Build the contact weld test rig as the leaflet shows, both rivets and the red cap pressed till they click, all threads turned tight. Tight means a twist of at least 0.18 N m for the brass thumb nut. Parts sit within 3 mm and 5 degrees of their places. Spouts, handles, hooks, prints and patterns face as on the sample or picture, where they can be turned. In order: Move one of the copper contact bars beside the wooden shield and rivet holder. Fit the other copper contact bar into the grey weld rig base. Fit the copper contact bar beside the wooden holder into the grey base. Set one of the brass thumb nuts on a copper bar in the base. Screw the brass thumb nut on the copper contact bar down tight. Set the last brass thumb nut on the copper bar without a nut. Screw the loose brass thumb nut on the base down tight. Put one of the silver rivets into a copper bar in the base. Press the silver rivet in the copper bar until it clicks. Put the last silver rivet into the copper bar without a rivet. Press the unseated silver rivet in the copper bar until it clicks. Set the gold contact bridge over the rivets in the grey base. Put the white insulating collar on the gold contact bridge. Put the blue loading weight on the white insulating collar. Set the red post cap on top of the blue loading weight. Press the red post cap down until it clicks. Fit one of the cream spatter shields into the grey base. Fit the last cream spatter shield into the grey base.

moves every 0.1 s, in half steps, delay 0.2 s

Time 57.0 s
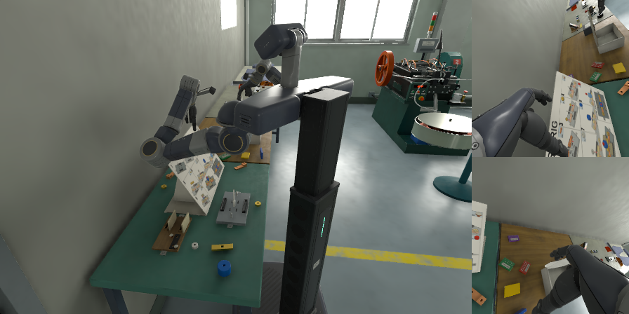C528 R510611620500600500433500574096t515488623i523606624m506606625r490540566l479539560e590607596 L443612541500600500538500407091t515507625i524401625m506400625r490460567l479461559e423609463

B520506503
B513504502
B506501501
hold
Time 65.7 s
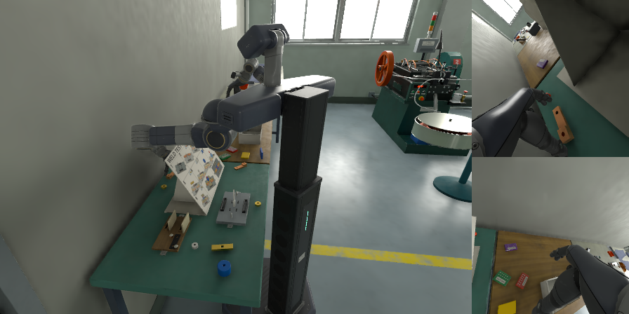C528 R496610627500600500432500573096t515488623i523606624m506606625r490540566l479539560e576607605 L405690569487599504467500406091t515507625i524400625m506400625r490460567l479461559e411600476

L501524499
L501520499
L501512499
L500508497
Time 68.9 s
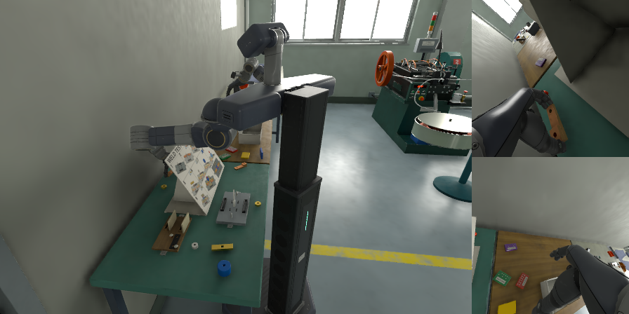C528 R496610627500600500432500573096t515488623i523606624m506606625r490540566l479539560e576606605 L404690565487599505467500406074t515500625i524411625m506411625r490460562l479461556e410599473

L493484415i499514500r500499497l500500498e498484425
L490488407e503488419
L487492401e509494416
L483496397500498500500r500499498l500499499e516502412
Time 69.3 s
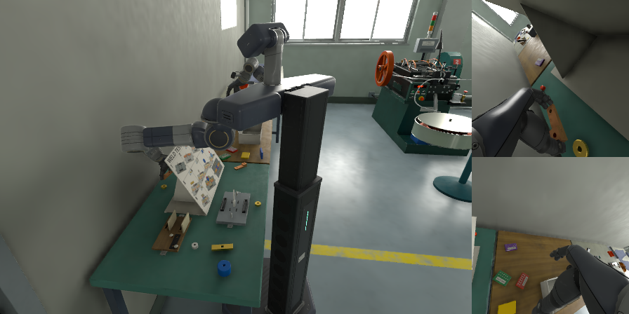C528 R496611627500600500432500573096t515488623i523606624m506606625r490540566l479539560e576606605 L403685549486599505467500406074t514500625i524411625m506412625r490460559l479460553e409594458

L482500396e523504411
L483502397499498499500
L483504397499496499500t502478500r500499499l500499499
L483506397e539512423
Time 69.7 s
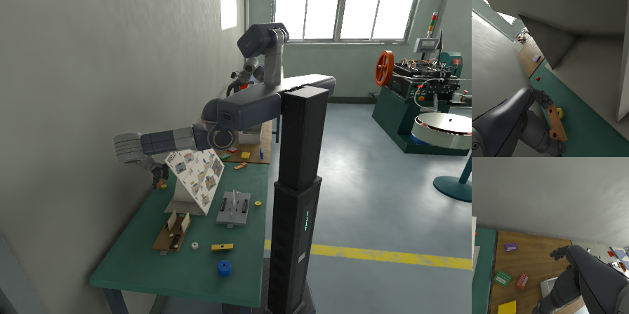C528 R496610627500600500432500573096t515488623i523606624m506606625r490540566l479539560e576607605 L399685527486599505468500405074t514500625i524411626m506412625r490459557l478459552e413593437

L485508396500496500500e543508427
L486508397500494500500
L489508397497494500500
L494508397497494500500
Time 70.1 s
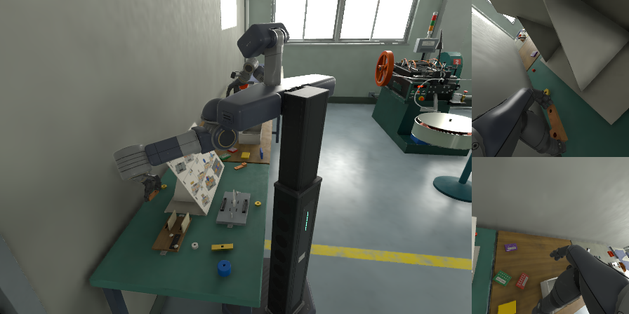C528 R496610627500600500432500573096t515488623i523606624m506606625r490540566l479539560e576606605 L395687505487599505470501405074t515500625i524411626m506412625r490458556l478458551e422596419

L501508395500492500500e554502444
L510504398500490500500
L521502406499488499500
L533504426499488499500
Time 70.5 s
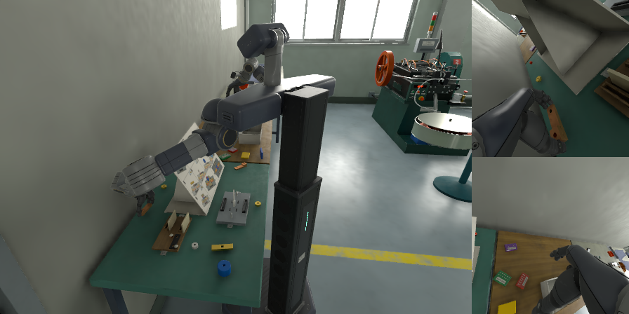C528 R496610627500600500432500573096t515488623i523606624m506606625r490540566l479539560e576607605 L394689482486599504475500403074t515500625i524411626m506412625r490458556l478458551e434598405

L536510449500490500500e543494473
L528516471499494501500e524500487
L517520488e510508496
L508516497
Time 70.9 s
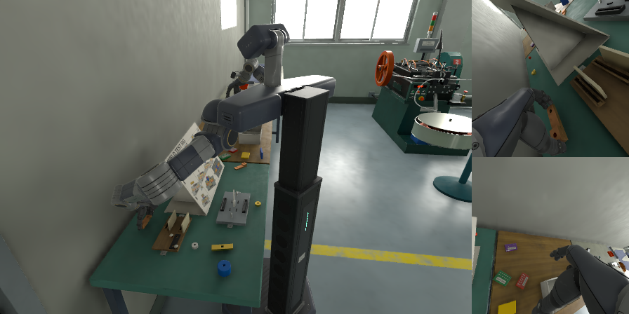C528 R496610627500600500432500573096t515488623i523606624m506606625r490540566l479539560e576607605 L399690465486599503484501401074t515500625i524411626m506412625r490458556l478458551e447598396

L501506499
hold
hold
hold
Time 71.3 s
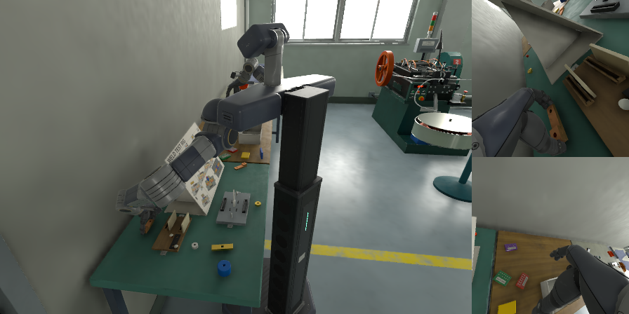C528 R495611627500600500432500573096t515488623i523606624m506606625r490540566l479539560e576607605 L401694463486599502485500401074t515500625i524411626m506412625r490458556l478458551e449599395

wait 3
L501498501
hold
L503498500
hold
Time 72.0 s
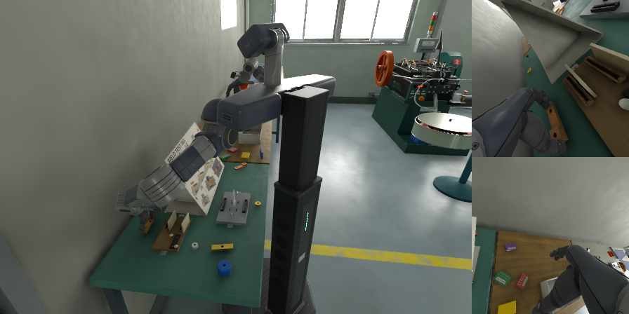C528 R496610627500600500432500573096t515488623i523606624m506606625r490540566l479539560e576607605 L401694464486599502485500401074t515500625i524411626m506412625r490458556l478458551e448599395

hold
L503504500
L503512500
L503512500
L501508499
hold
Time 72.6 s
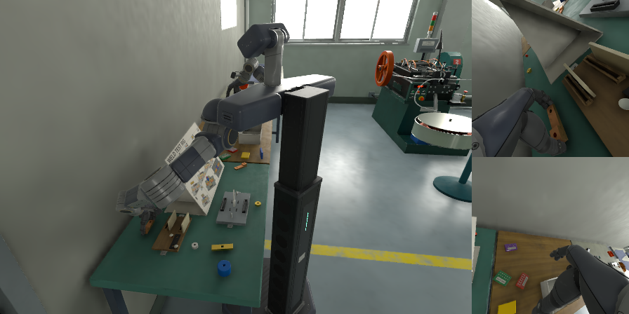C528 R496610627500600500432500573096t515488623i523606624m506606625r490540566l479539560e576607605 L401696464486599502485500401074t515500625i524411626m506412625r490458556l478458551e448601396

L501500499500498500500
hold
hold
R506488497t500508501i500489501m500492500 L501502499t500489501i499507500m500505500
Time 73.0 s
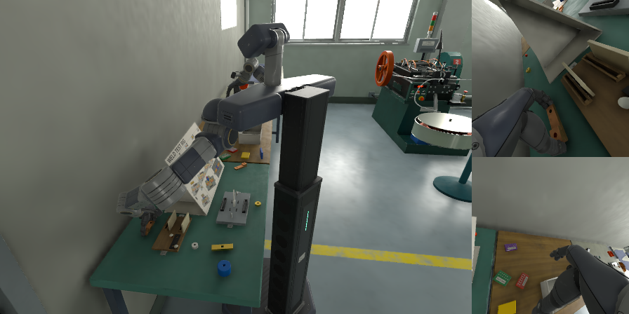C528 R496610627500600500432500573096t515488623i523606624m506606625r490540566l479539560e576607605 L401697464486599502485500401074t515500625i524412626m506412625r490458556l478458551e449602396

R511478494t500512501i500485501m500488500 Lt500499500i500500501m500501500
R534480483t500512501i501487500m500488500 L501500499t500501500i500498500m500499500
R559492468t500512500i501489500m500488500e552498487 L501498499t500502500i500497500m500497500
R579510459t500513500i500488500m500488500e582504473 L501496499t500503500i500496499m500496500
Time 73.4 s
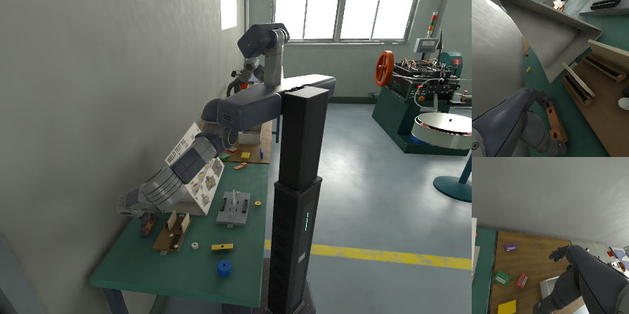C528 R497608627500600500432500573087t515495624i523595626m506599625r490540566l479539560e576605605 L401697464486599502485500401075t515502625i524411626m506411625r490458556l478458551e449602396

R584522456t500512500i500488500m500488500e593510462 L501492499t500505500i500492500m500490500r500501502l500501501
R574526461t500512500i500488500m500488500e586512458 L503482500t500503500i500493500r500501506l501503503
R560526470t500511500i500495500m500488500e563518461 L501474504t500495500i499506500m500506500r500501510l501503509
R542522480i500495500m500495500 L490474521t500488500i499511500m500513500
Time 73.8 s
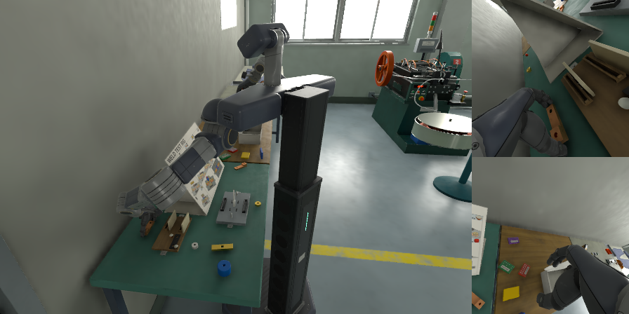C528 R512610619500600500432500573057t515510624i524580625m506584625r490540566l479539560e592607599 L401696464486599502485500401085t515506624i524406626m507406625r490458556l478458551e449601396

R527514487t500502500m500495500 L481478546500502497500t500489500i500510500l500500505e458486523
R514508491t500498500i500499500m500499500 L480492575500502494500t500490499i500510499m500512500e434490542
R507504496t501508498i499495499m500494498r500500498l500500499 L480502595500500494500t500489500i500511500m500512501e423496556
R504502499t500502500i500499500m500499500r500500499l500499500 L489504603499500496500t500489500i500510500m500505500
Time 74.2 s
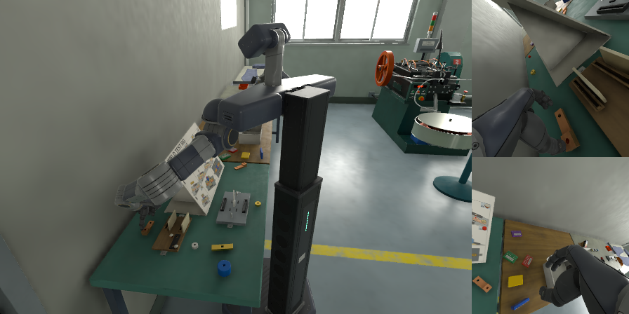C528 R521614614500600500432500573038t515520624i524573625m506574625r490540566l479539560e601611593 L399691469487599502485500401069t515497625i523412626m506414625r490459566l479461559e444598398

Rt500508499i500496499m500496499l500500499 L497502606499502496500t500490500i500505500m500505500
R504498499t499498501i500502501m500502501r500500501l500500501 L506498606501500496500t500497500i500503500
L511496606501500496500t500497500e443492576
L514492606499500496500i500503500r500500499
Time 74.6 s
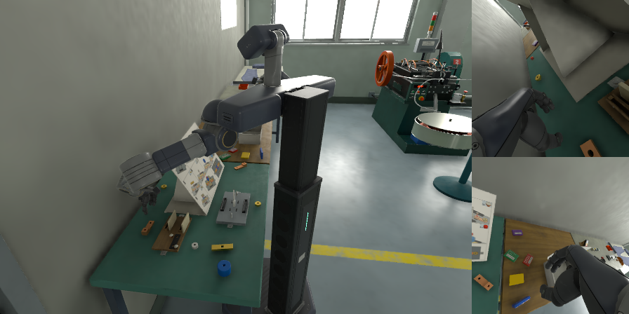C528 R522615613500600500432500573031t515524624i524570625m506570625r490540565l479539559e602612592 L396692491491600501484499401046t515484624i524424625m506423625r490459566l479461560e428597411

Ri500501500 L514490606499500496500t500490499i500505499m500505499r500500498l500499498
L514490603500500494500t500499500i500499500m500499500r500501500l500499500
L511488597500498494500i500498500m500499500l500500501e467492588
L508488583e476492580
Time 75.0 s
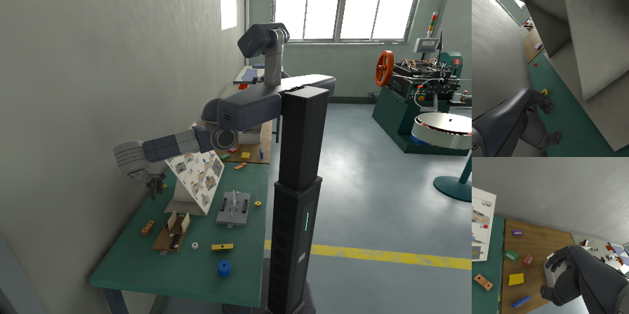C528 R522615613500600500432500573034t515522625i523572626m506572625r490540566l479539560e602611592 L399691515495600500484499401038t515480624i524428625m506427625r490459565l479461559e416595430

L507492568500498497500m500499500e484496565
L502498547e491506547
L498502528501500499500e496512527
L499504513e499512513
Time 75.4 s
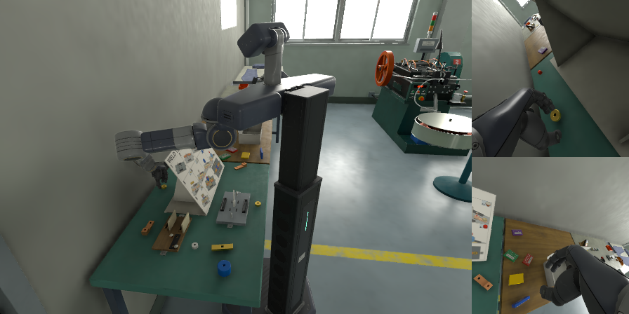C528 R522615614500600500432500573035t515522625i523572626m506572625r490540566l479539560e602611592 L401689534499600499485499401040t515481624i524426625m506426625r490460566l478461560e410593447

L501506501e500508506
hold
hold
hold
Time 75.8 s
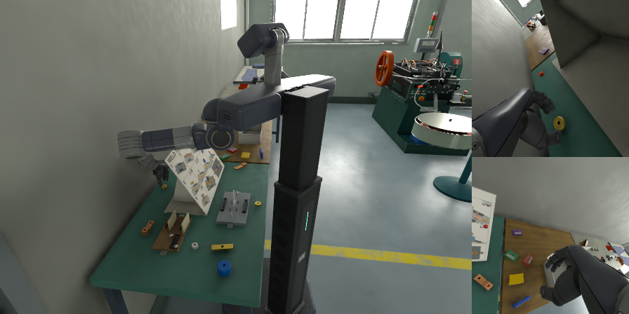C528 R522615613500600500432500573035t515522625i523572626m506572625r490540566l479539560e602611592 L401690538500600500485500401041t515481624i524426625m507425625r490460566l478461560e410595450

hold
hold
R503498497 L500498497
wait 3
L500506497
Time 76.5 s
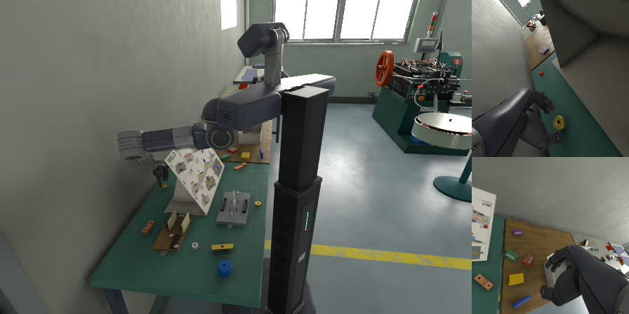C528 R522615613500600500432500573035t515522625i523572626m506572625r490540566l479539560e603611591 L400690538500600500485500401041t515481624i524426625m507425625r490460566l478461560e410595450

L500512497
L500524497
L501532499t500495500i500504500m500504500
L503524500i500505500m500505500
L501512499t500495500m500505500
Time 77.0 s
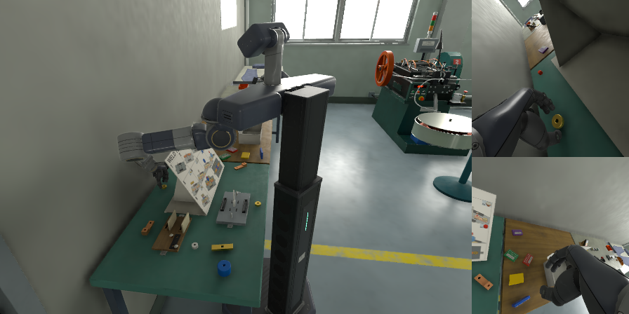C528 R522615613500600500432500573035t515522625i523572626m506572625r490540566l479539560e603611591 L400693537500600500485500401041t515481624i524426625m507425625r490460566l478461560e410598450

Lt500496500i500505500m500505500
Lt500496500i500505500m500505500
Lt500496500i500505500m500505500
Lt500495500i500505500m500505500
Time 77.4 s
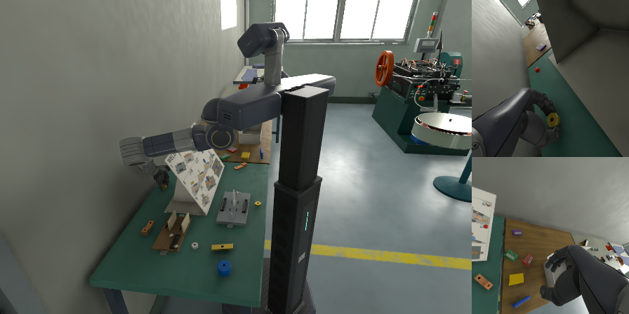C528 R522615613500600500432500573035t515522625i523572626m506572625r490540566l479539560e603611591 L400697537500600500485500401029t515475624i524431625m506431625r490460566l478461560e410601451

Lt499500500i500499500m500505500
Lt500495498i500502499m500501499
L501500499t501486496i499506498m500504498r500499498l501500498
Lt502479494i499509498m499507497r500500497
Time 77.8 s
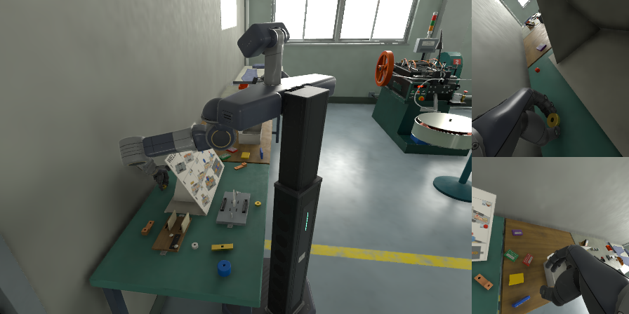C528 R522615613500600500432500573035t515522625i523572626m506572625r490540566l479539560e603611591 L400696537500600500485500401023t515474625i524435626m507436626r490460566l478461560e410601451

L501498499t501485496i499508498m499507497l501500497
L501492499r500500497l501500497
L500488497t501486496i498509498m500508497r500500497
L501482493501498499500t501485496r500500497l500500498
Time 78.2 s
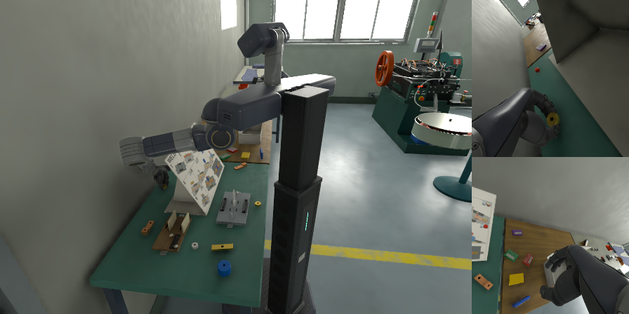C528 R522615613500600500432500573035t515522625i523572626m506572625r490540566l479539560e603611591 L400696537500600500485500401021t515471624i524435625m506436625r491460564l479461558e410601451

L501478484501494499500r500500497l500500498
L501482467500490500500t501484495i499509497l500500498e501472476
L502490449500490500500t501482494i499510496m500509496r499499497l500499498e504474467
L502496435500498500500t502480493i499511496l500499498e512492448
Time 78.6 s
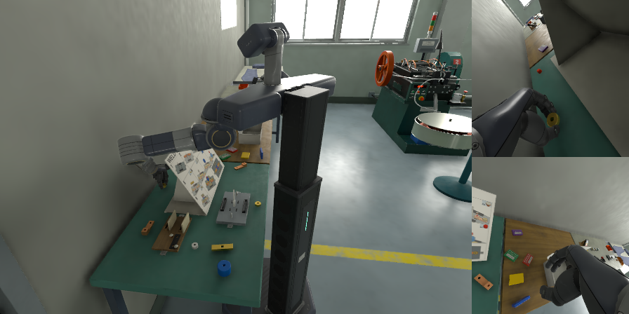C528 R522615613500600500432500573035t515522625i523572626m506572625r490540566l479539560e603611591 L400693536500600500487500401021t515471624i523435626m506436625r491460560l479461555e410599448

L500498425500504500500e519506435
L498494417500510500500i498510497r500499499l500499499e526510428
L496484410500514500500l500499499e532504425
L496466412500514500500
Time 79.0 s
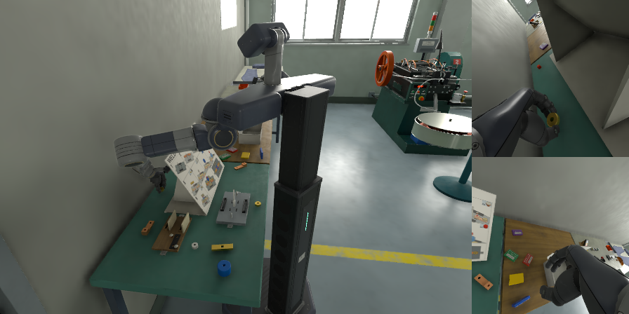C528 R522615613500600500432500573035t515522625i523572626m506572625r490540566l479539560e603611591 L400692523500600500490500401020t515471624i524436625m506436625r490460557l479460552e413596437

L498448419499510499500r500499499l500499499
L498436436
L498438456500498500500e524452467
L498448473500494500500t501480494r500498499e515456481
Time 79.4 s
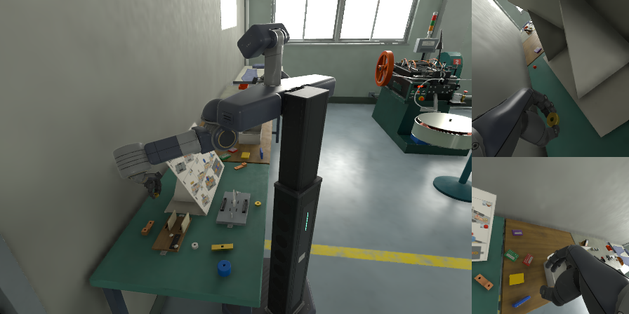C528 R522615613500600500432500573035t515522625i523572626m506572625r490540566l479539560e602611592 L399685504500600500481500402020t515471624i524435625m506436625r490459557l478459551e421593420

L500462483499494499500e511468489
L500478492500496500500e506486494
L501490496500496500500
hold
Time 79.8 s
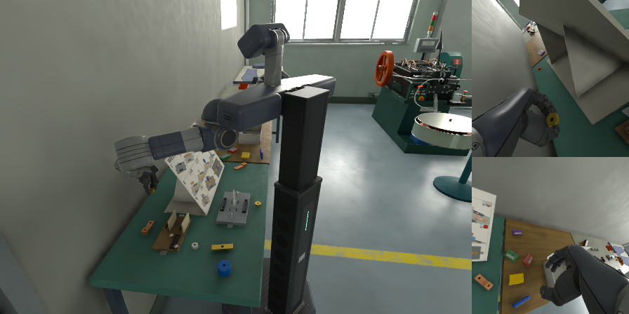C528 R522615613500600500432500573035t515522625i523572626m506572625r490540566l479539560e602611592 L399674497500600500484500401020t515471624i524435625m506436625r490457556l478458551e425584414

hold
hold
B499500503
B497500510
B494500521
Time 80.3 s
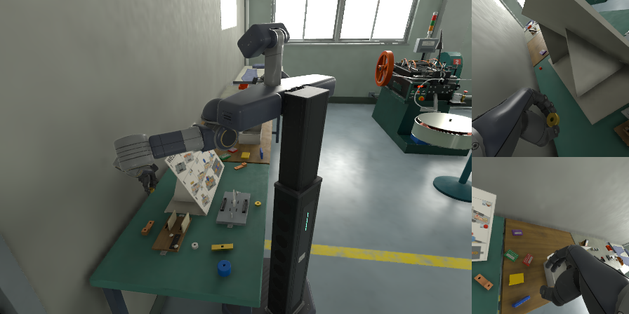C528 R522615613500600500432500573035t515522625i523572626m506572625r490540566l479539560e602611592 L399673497500600500485500401020t515471624i524435625m506436625r490457555l478458551e426583414

B490500533
B487500543
B484500552
B482500560
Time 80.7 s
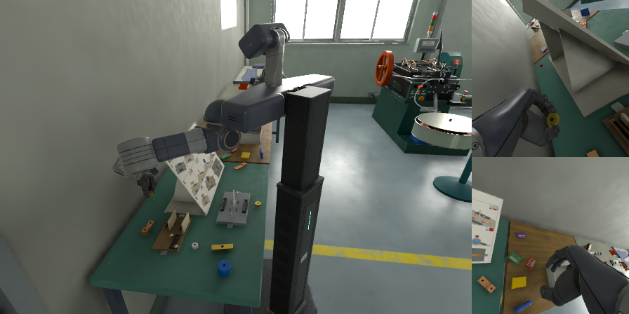C528 R516615611500600499427500569035t515522625i523572626m506572625r490540566l479539560e598611594 L400673487500600500491500400020t515471624i524435625m506436625r490456555l478458551e432583405

B480500567
B479500572
B478500576
B477499577
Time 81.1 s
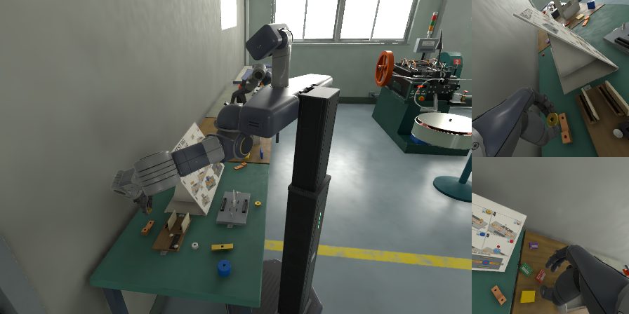C528 R499615599500600500416500555035t515522625i523572626m506572625r490540566l479539560e582611597 L407673457500600500509500400020t515471624i524435625m506436625r490456555l478458551e453583382

B477499577
B477500576
B478500572
B480500567
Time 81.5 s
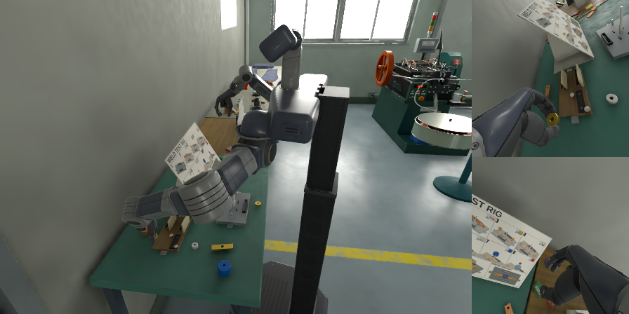C528 R480615581500600500406500533035t515522625i523572626m506572625r490540566l479539560e561611598 L424673420500600500532500405020t515471624i524435625m506436625r490456555l478458551e486584359

L501498501 B482500561
R501500501 B485500553
B487500543
B490500533
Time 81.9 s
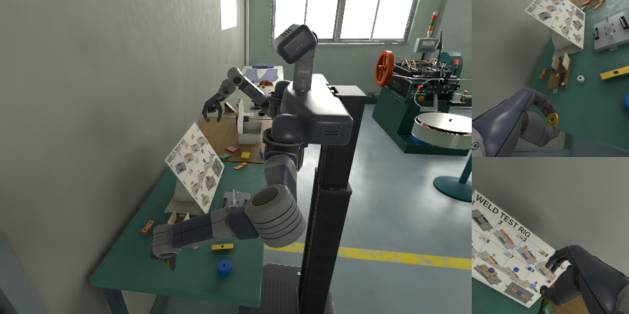C528 R468615560500600500401500513035t515522625i523572626m506572625r490540566l479539560e543611595 L446673392500600500551500414020t515471624i524435625m506436625r490456555l478458551e519584345

B493500523
B497500512
hold
hold
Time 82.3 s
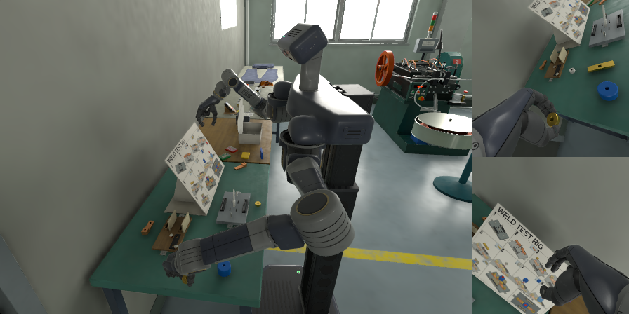C528 R463615549500600500400500502035t515522625i523572626m506572625r490540566l479539560e534611591 L459673380500600500560500420020t515471624i524435625m506436625r490456555l478458551e537584341

hold
hold
hold
hold
